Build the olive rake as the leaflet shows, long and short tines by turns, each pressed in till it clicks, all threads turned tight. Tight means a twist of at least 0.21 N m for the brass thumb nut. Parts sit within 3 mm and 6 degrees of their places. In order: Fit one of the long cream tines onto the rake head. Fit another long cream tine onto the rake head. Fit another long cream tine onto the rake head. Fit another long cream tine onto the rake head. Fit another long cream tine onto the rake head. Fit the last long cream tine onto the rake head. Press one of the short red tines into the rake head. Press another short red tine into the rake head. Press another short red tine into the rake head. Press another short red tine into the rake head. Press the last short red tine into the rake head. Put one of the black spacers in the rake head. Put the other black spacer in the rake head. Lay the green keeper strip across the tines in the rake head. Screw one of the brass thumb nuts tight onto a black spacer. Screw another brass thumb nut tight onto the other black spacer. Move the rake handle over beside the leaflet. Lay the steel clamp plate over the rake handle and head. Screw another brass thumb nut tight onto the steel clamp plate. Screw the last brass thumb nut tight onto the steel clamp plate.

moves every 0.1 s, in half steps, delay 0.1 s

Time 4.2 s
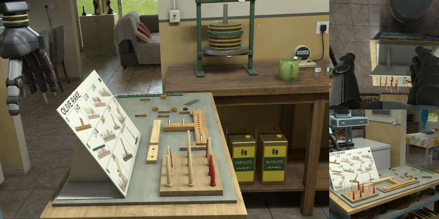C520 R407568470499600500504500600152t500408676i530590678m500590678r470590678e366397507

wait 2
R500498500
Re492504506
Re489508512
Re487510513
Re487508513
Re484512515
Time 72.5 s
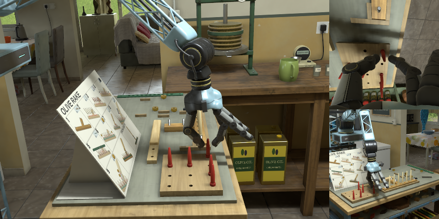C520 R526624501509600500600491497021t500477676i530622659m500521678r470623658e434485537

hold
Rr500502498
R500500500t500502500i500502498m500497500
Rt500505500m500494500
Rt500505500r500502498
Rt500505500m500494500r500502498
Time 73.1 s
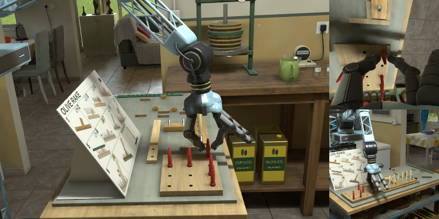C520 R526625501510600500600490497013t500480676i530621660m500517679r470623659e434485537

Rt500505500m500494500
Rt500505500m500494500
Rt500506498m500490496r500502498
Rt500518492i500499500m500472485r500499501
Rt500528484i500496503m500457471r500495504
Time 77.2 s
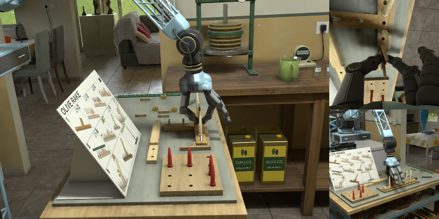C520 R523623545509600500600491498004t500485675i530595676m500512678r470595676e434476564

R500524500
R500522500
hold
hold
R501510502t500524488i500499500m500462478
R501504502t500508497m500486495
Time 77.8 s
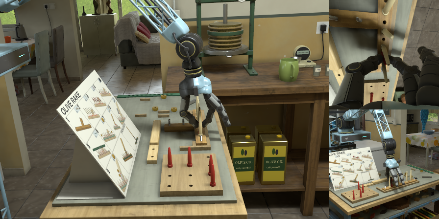C520 R523625545510600500599490498004t500486675i530595676m500513678r470595676e434476563

R501502502t500499500i500501500m500499500
Ri500501500m500501500
hold
R500498500t500500499m500500499
R500476500t500498499m500502499
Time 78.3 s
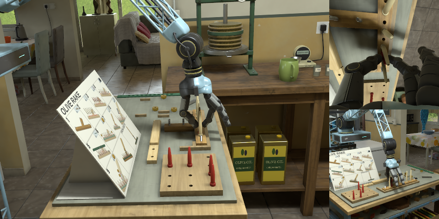C520 R524625545509600500600491498009t500483675i530596676m500515678r470595676e434476564

R500448500t500493499i500509495m500507499r500510495
R500420490t500491500i500517491r500517491e475452507
R497412474t500494501i500517490r500522486
R501430443t500498501i500516489m500502501r500519487
R500456413i500512491r500513489
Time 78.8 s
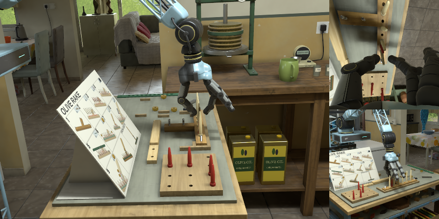C520 R524608541510599500599490498023t500476675i530611668m500521677r470613667e428465562

R502486396i500511491r500508493
R502504393i500507494r500503497
R500512395r500505496
R501512392i500502498
R500510390
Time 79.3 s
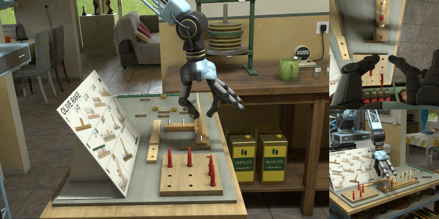C520 R524606514509600500600491498022t500476676i530624658m500522678r470621660e429470545

R500512390
R501512392
R500514395
R501514399499500498500
R500518410
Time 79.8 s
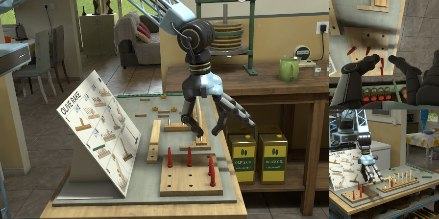C520 R524609484509600500600491498022t500476676i530624657m500522678r470625657e429481528

R501526440
R500532472
R499524493
hold
hold
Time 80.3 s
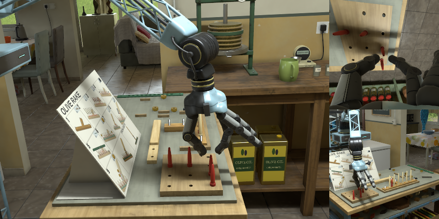C520 R525615473510600500600490498022t500476676i530624657m500522678r470625657e430487522

hold
R501522502t500501501m500499500
R503544500t500502500i500499501m500495499r500499501
R503552500t500501500i500501500m500499500r500500499e512534503
R502540499r500500499
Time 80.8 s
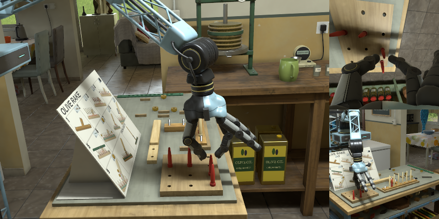C520 R525621473510600500600490497019t500477676i530624657m500520678r470625657e432492522

R498520501r500501499
hold
hold
Rt500501500m500498500
Rt500505500m500495500
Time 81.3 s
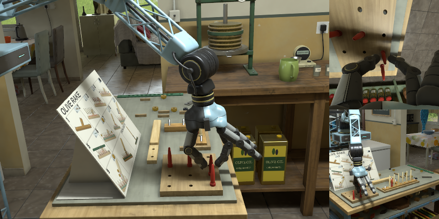C520 R525625473510600500599490498019t500477676i530625657m500520678r470625656e433494522

R500500500
Rt500505500m500495500
Rt500505500m500494500
Rt500505500
Rt500505498i500499501m500491496r500499501
Rt500517492i500495504m500473486r500494505
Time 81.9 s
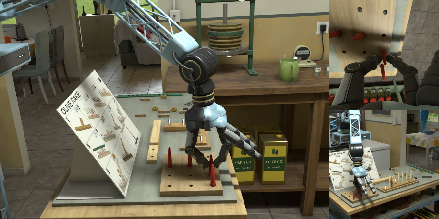C520 R525625473510600500599490498008t500483676i530625657m500514679r470625656e433494522

Rt500527485i500493506m500458473r500493506
Rt500531482i500493506m500455469r500493506
Rt500531483i500492506m500454469r500492506
Ri500492506r500492506
Ri500492506r500492506
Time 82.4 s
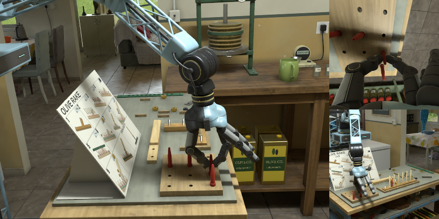C520 R525625473510600500599490498004t500485675i530616664m500512677r470616664e433494522

Ri500492505r500492505
Ri500492505r500492505
R500496500i500492505r500492505
R498474501i500492505r500492505
R499448506
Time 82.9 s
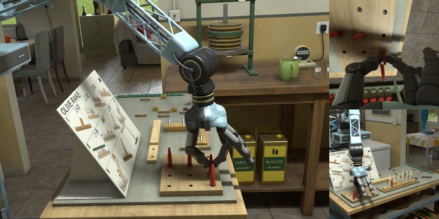C520 R525625473510600500600490498004t500485675i530604672m500512677r470604672e432493522

R499430531
R499430560
R501442584
R499458601
R500466605
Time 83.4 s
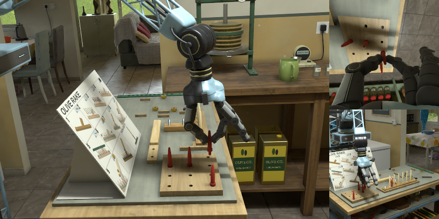C520 R525608488510599500599490497004t500485675i530599675m500512677r470599675e429476533

R500466605
R500466605
R500466605
R500468605
R500468605
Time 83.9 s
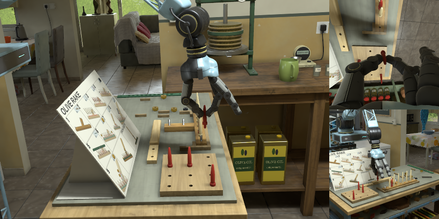C520 R524599516510599499599490498004t500485675i530599675m500512677r470599675e426464551

R500466605
R501466607e487472567
R499468608e487476567
R498474604e486480560
R499504582
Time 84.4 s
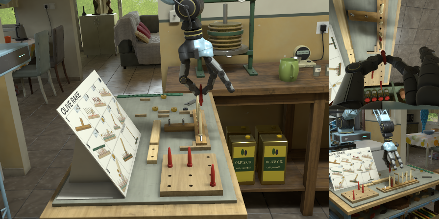C520 R524590545510599499599490498004t500485675i530599675m500512677r470599675e422456568

R500540561
R502572532
R502580512
R499568498
R500548497
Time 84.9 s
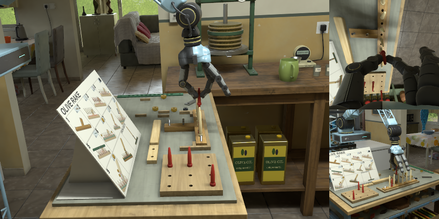C520 R524604556509600499600491498004t500485675i530599675m500512677r470599675e428465572

R500526500
R500508500
hold
hold
R500522500
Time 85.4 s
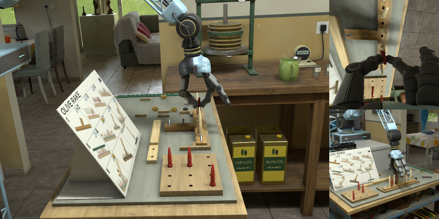C520 R524609556510600500599490498004t500485675i530599675m500512677r470599675e429466571

R500542500
R500548500
R500538500
R497530500
R499524498
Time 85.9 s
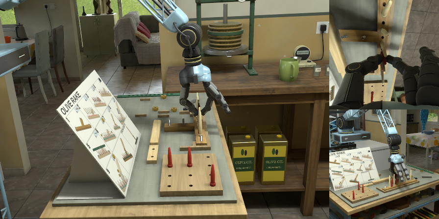C520 R524619556510600500600490498004t500485675i530599675m500512677r470599675e432473571

R499524498
R500526500
R500526500
R500524500
R499522498
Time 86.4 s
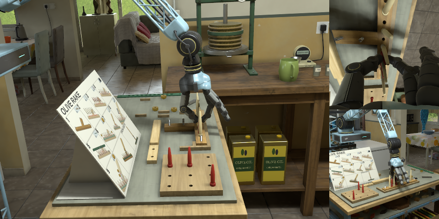C520 R524624556510599500599490498004t500486674i530599675m500513677r470599675e434476570

hold
hold
R500520500
R500518500t500523489m500463479
R500510500t500508497m500486495
R500504500t500499500m500499500
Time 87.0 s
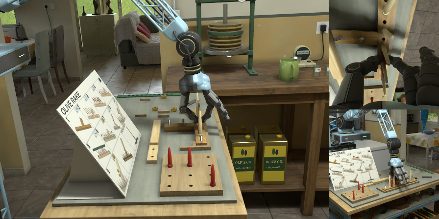C520 R524625556510599500599490498004t500485675i530599675m500513677r470599675e434476570

R500502500m500501500
hold
Rt500500499
R500498500t500498500m500502500
R500474500t500494500i500508495m500506500r500508495
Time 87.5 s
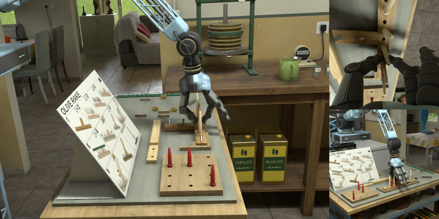C520 R524625556510600500599490498010t500483675i530599675m500515678r470599675e434476570

R500448497t500492501i500514491m500508500r500514491
R498420488t500494501i500519487m500505500r500519487
R499410473t500497501i500515490r500515489
R501426443i500512490r500512490e478462476
R500456413i500508494r500508494
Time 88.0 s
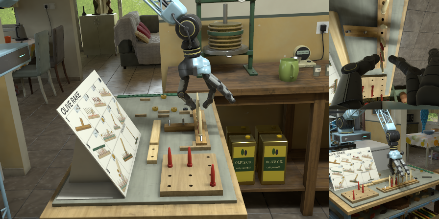C520 R524606549510599499599490498022t500476676i530619662m500522678r470619661e428465568

R500484398r500505496
R500500390r500503498
R500508390i500501499
R501510392
R498510392
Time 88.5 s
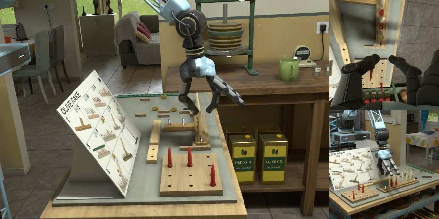C520 R524605521510600500600490498023t500476676i530624657m500522678r470625657e428467551

R500510390
R500508390
R498510392
R499508393
R499508393
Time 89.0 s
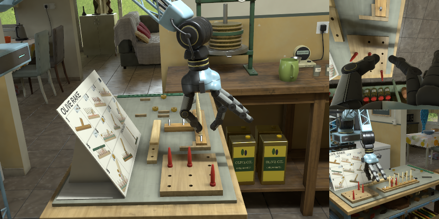C520 R524608491509600500600491498023t500476676i530624657m500522678r470625657e429476533

R501508392
R499510393e500548446
R499512396
R500516408
R500526439
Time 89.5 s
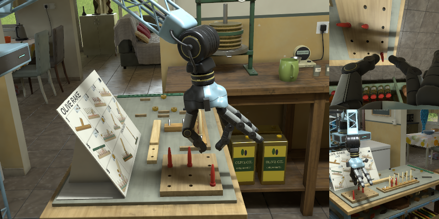C520 R524611463509600500600491497022t500476676i530624657m500522678r470625657e429490517

R499532473
R501522494
hold
hold
hold
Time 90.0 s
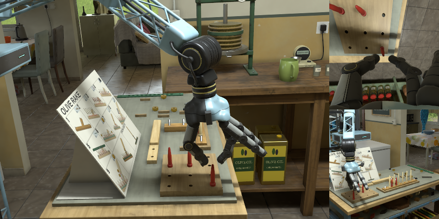C520 R524615460510600500599490497022t500476676i530624657m500522678r470625657e429494515

R500524500t500501500m500499500
R502546499t500503499i500499501m500495499r500499500
R502552499t500501500i500501500m500499500r500500499
R500540500t500504499i500499501m500495499r500499500
R498522501t500500501i500500499m500501500r500502499
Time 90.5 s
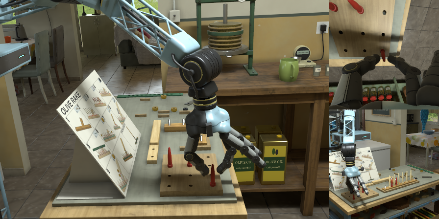C520 R524625459509600500600491497018t500478675i530625657m500519678r470623657e431501514

hold
Ri500503497
Rt500502500i500504496m500499501
Rt500506500m500496501
hold
Rt500506500i500504496m500495500
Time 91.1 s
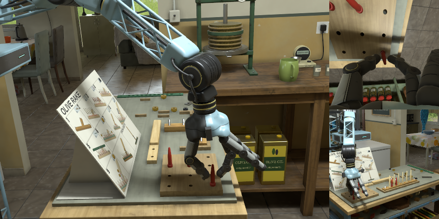C520 R524626459510600500599490497014t500480676i530620661m500518678r470625657e431501514

Rt500506500m500494500
Rt500503500m500497500
Rt500512495i500503497m500481492r500497502
Rt500523488i500499500m500464479r500494505
Rt500532481i500496503m500452467r500493506
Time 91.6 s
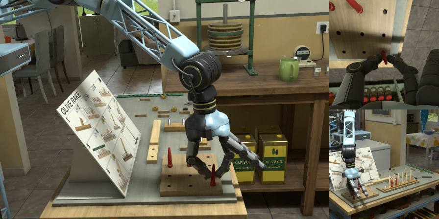C520 R524625459510600500599490497006t500485676i530619662m500514679r470623658e431501514

Ri500494504m500454468r500492506
Rt500531482i500496503m500453468r500492506
Ri500497502r500492506
Rr500492505
R500496500r500492505
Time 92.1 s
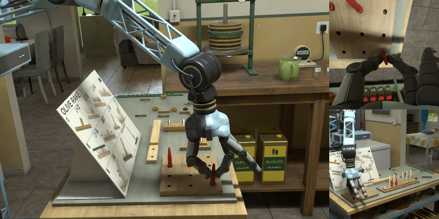C520 R524626459510600500599490497004t500486675i530607671m500514678r470612667e431501514

R500474500i500502499r500492505
R499448506r500492505
R499432531r500492505
R499434562
R500448590
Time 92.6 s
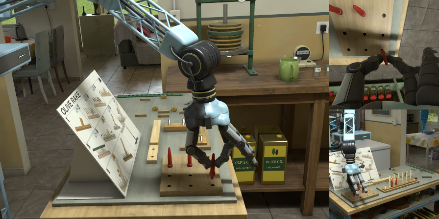C520 R524615464510599500599490497004t500486675i530608670m500514678r470600674e429489518

R500464602
R501472607
R502474608
R500474610
R500474610
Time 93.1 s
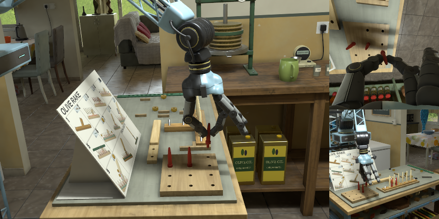C520 R524605492510599499599490498004t500486675i530608670m500514678r470598675e428473536

R501472607e496460569
R501472607
R502474608
R501474607
R501474607
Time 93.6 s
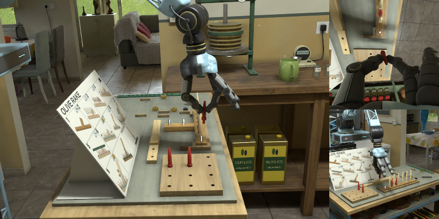C520 R524598521510599499599490498004t500486675i530608670m500514678r470598675e426463554

R500474610
R500474610
R501472607
R499474608
R501480604
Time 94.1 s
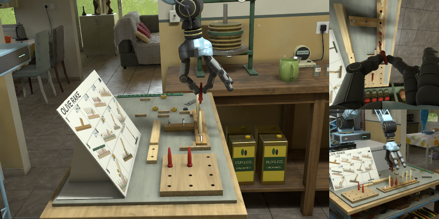C520 R524591550510599499599490498004t500486675i530608670m500514678r470598675e422456570

R501510584
R502546560
R501572530
R502580509
R500570500e522538503
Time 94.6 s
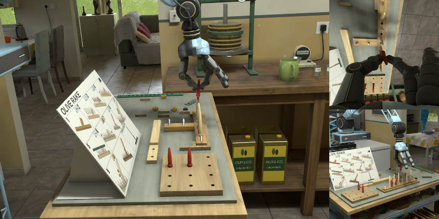C520 R525600567509600499600491498004t500486675i530608670m500514678r470598675e426463577

R499550498e515528503
R500524500
R499506498
hold
R500500500
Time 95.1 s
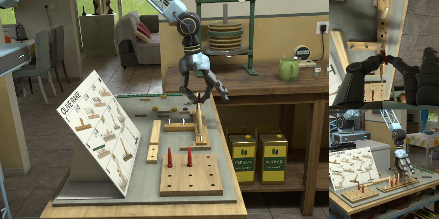C520 R524609567510600499600490498004t500486675i530608670m500514678r470598675e428467578

R500504500
R499522498502500496500
R496540498501500492500
R496548498500500490500
R497542500499500493500
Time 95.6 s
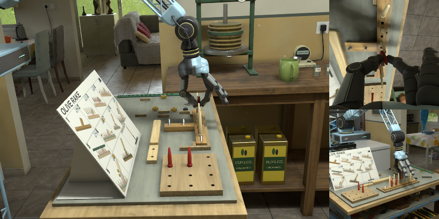C520 R524615567513599500599487498004t500486675i530608670m500514678r470598675e430469577

R499532498
R499524498500500497500
R497524500
R498524501
R500526500
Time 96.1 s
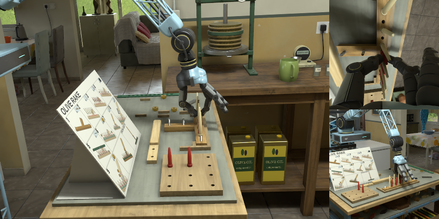C520 R524623567516599500599484498004t500486675i530608670m500514678r470598675e432473576

R502526499
R498522501
hold
hold
R502510499t500516493m500473487
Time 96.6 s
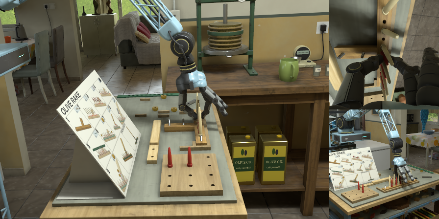C520 R524625567517599500599483498004t500488674i530608670m500514678r470598675e432473576

R502504499t500499500m500499500
R502502499m500499500
Rm500500499
Rt500500499m500500499
R500496500
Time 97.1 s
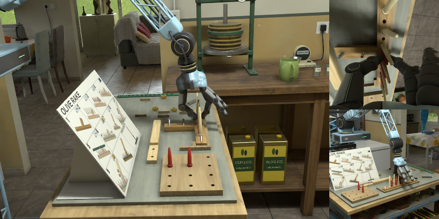C520 R524625566517599500599483498008t500485675i530608670m500516678r470598675e432473576

R500474500t500496500i500501499m500504500r500502499
R500446500t500492501i500508494m500506500r500514492
R499418498t500490501i500512491r500516490
R495404491t500494501m500503500r500514491
R487412464500504503500i500510492r500510493
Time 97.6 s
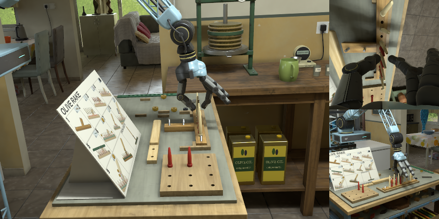C520 R524610566517599500599483498022t500476675i530618663m500522678r470612667e426463576

R476434435500508503500r500511491
R469472413500512503500i500504496r500509492
R464502401501514504500r500507494
R463520399501514504500i500502498
R465522398500514503500e502502455
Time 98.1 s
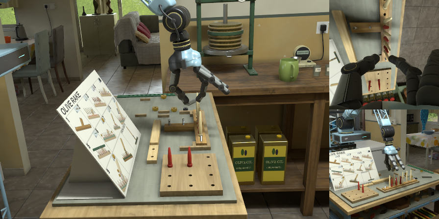C520 R515603543514599498598486487023t500476676i530620661m500522678r470625657e422456565

R462522398500514503500i500503497e502504455
R463522399500512503500i500505496e501506450
R462524398500512503500e500508446
R462522398501514502500e500510446
R463520399501514502500e499512447
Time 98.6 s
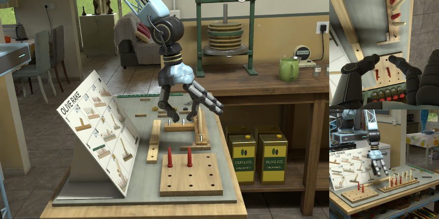C520 R505609516512599497596488475023t500476676i530623659m500522678r470625657e422458551

R464520401500512503500e498514446
R465520405500512503500i500502498e498514446
R467520411500512503500e499516450
R474516429501510502500e500514462
R483510453500506500500e500510474
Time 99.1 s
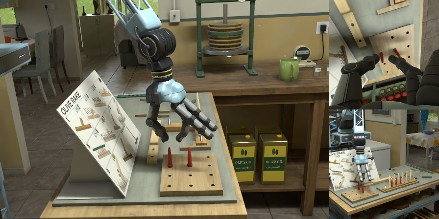C520 R496614491509600497593490465023t500476676i530623659m500522678r470625657e422462537

R491504476e498504488
Re500502497
hold
hold
R498524501t500501500i500502498m500499500
